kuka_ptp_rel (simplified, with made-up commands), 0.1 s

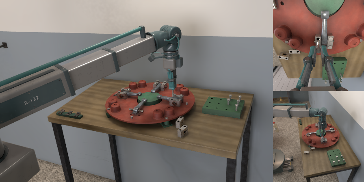R joints 28 97 166 162 0 -97 61, 738 -373 951, 0 0 -100, 100 2 0, 12. Torso joints 597. Camera -373 -805 1468, 80 44 -41, 45 -89 -9

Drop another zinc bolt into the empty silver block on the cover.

GRIP(0.0)
